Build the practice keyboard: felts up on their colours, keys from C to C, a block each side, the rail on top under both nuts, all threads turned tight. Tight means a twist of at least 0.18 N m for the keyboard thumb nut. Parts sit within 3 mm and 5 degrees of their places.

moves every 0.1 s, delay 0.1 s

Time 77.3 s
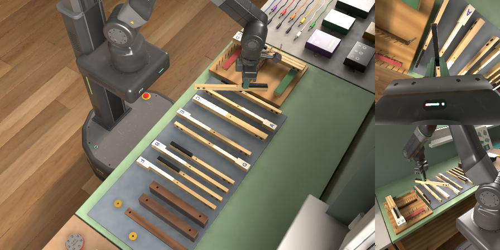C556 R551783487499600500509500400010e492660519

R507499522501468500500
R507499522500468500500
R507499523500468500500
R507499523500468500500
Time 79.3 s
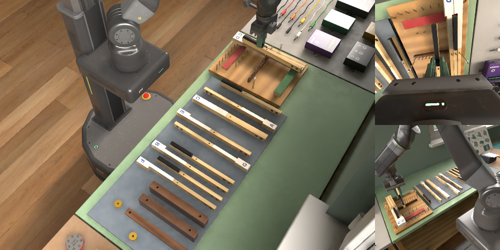C556 R569784538502600498559500581010e499664543

R504513514
R501515507500500500500
R500510503
hold
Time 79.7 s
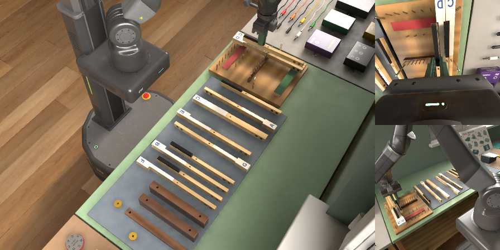C556 R571790543502600498558500581010e502668546

hold
hold
R499499499
R499500499499500499500
R499502499
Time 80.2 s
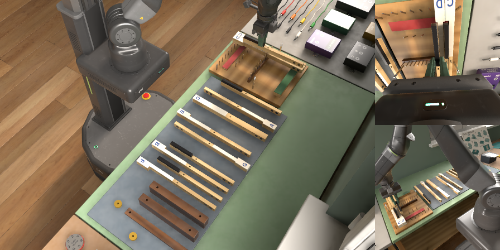C556 R571790543503600498558500581010e502668546

R499503500
R499504499
R499504499
R499504500
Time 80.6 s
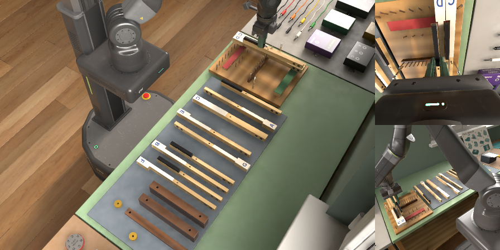C556 R571792543503600498558500582010e503668546

R499505500
R499505499
R499504499
R499504500
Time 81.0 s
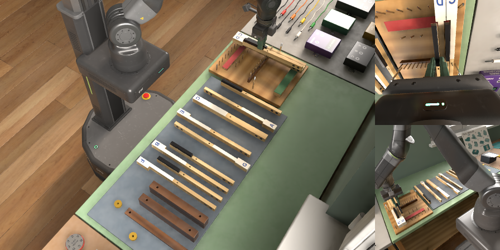C556 R571794543503600498558500582010e505669547

R499504500
R499504499
R499504499
R499504500
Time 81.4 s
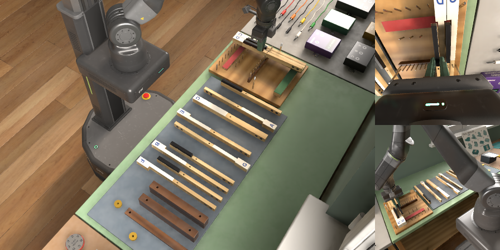C556 R571796543503600498558500582010e506670547

R499504500
R499504500
R499504499
R499503499
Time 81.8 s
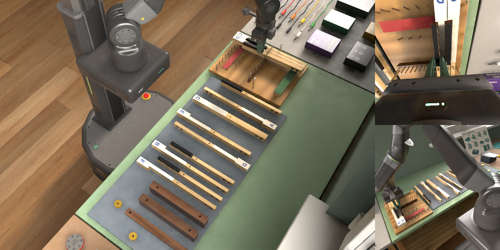C556 R571799543503600498558500581010e507672547

hold
hold
R499500500500500500510
R499500500500500500505
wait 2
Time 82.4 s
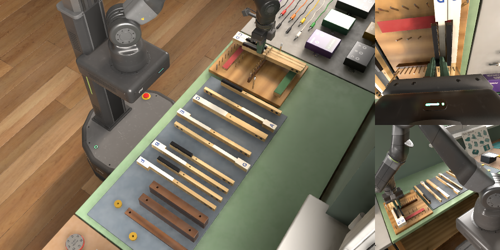C556 R571800543503600498558500582011e508672547

hold
hold
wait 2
R499486499
R498475497
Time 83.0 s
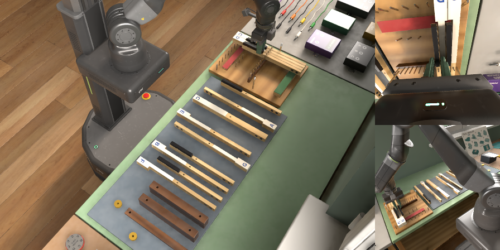C556 R571799543503600498558500582015e507671547

R494475490500502500500
R491483482500507500500
R490491477500517500500
R488496473500527500504
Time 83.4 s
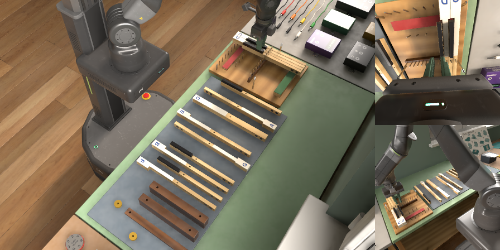C556 R569790538503600498565500576015e501666543

R487499471500531500500
R486499469501532500500
R486499469501532500500
R486499469500532500500
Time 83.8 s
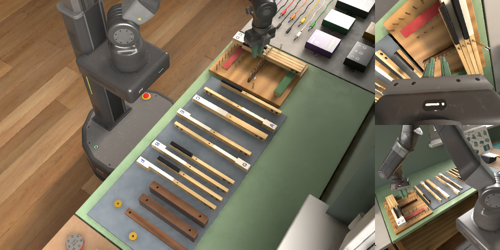C556 R564790525502600498593499538019e499664536

R486500470500532501500
R486500470500532501500
R485499470500532500500
R485499470500532500500
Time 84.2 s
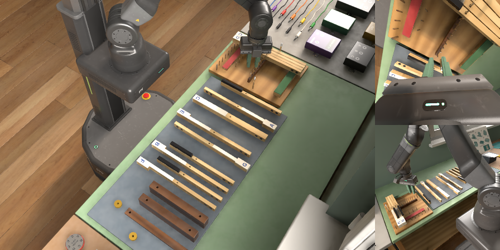C556 R558790511500600498599500489019e497663529

R486499469500531500500
R487499469500531500500
R486499470500532500500
R486500470500532500500
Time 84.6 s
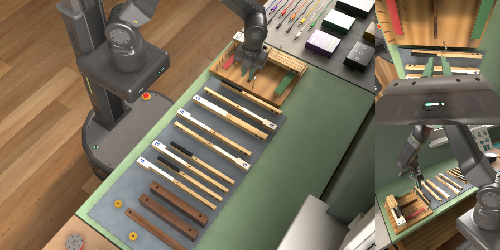C556 R552790497499600499582500443019e495662522

R486499470500532500500
R486499470500532500500
R486499470499531499500
R487500470499531499500
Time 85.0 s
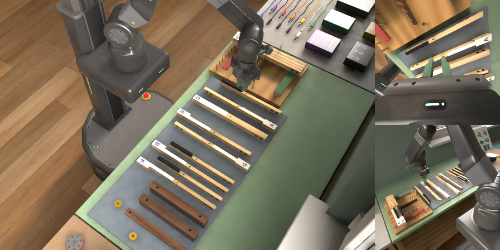C556 R546790484499600500544500410019e493662515

R487499470500532500500
R487499470500532500500
R486500470500532500500
R486500470500532500500
